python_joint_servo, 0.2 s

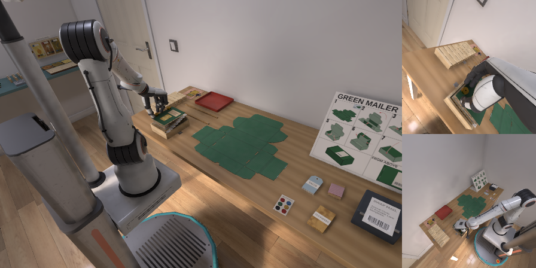R joints -48 -5 137 -57 26 67, 407 317 116, 0 0 -100, 95 31 0, 42, tips 21 35 176, 34 98 178, 9 99 178, -14 57 94, -30 56 85. Torso joints 477. Base. Camera -175 -634 749, 55 58 -60, 67 -74 -10
arm.servo_j([-0.841, -0.085, 2.388, -1.003, 0.459, 1.163])
arm.gripper.move(0.042)
arm.move_thumb(0.021, 0.035, 0.176)
arm.move_index(0.034, 0.098, 0.178)
arm.move_middle(0.009, 0.099, 0.178)
arm.move_ring(-0.014, 0.057, 0.094)
arm.move_little(-0.030, 0.056, 0.085)
torso.move(0.477)
base.move(0.000, 0.000, 0.000)

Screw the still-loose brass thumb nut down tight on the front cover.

arm.servo_j([-0.843, -0.078, 2.392, -1.024, 0.453, 1.191])
arm.move_thumb(0.021, 0.034, 0.176)
arm.move_index(0.034, 0.098, 0.177)
arm.move_ring(-0.014, 0.057, 0.093)
